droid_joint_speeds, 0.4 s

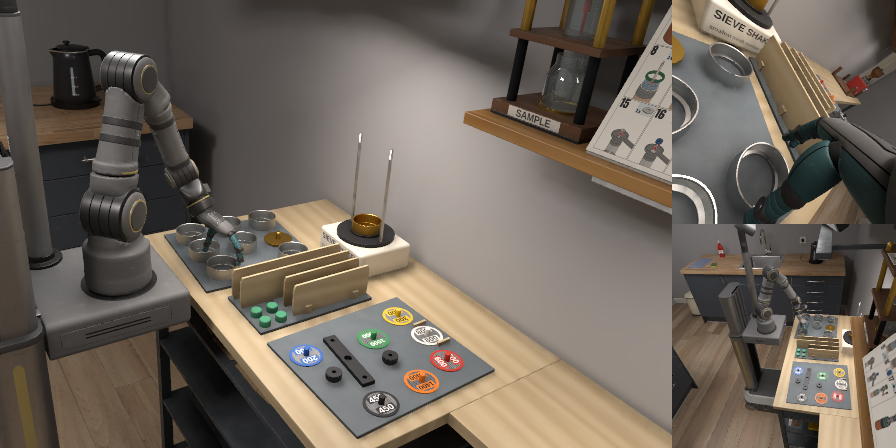R joints -43 12 -5 141 -52 48 141, 328 75 902, 0 0 -100, 50 -87 0, 81, tips 13 -11 103, 20 88 105, 5 89 105. Torso joints 580. Base. Camera -255 -1155 1663, 54 72 -44, 82 -56 8

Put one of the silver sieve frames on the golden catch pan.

[-0.03, 0.26, -0.02, -0.02, -0.16, -0.15, 0.26, 0.00, 0.000, 0.000, 0.000, 0.000, 0.000, 0.000, 0.000, 0.000, 0.000, 0.000, 0.000, 0.000, 0.000]
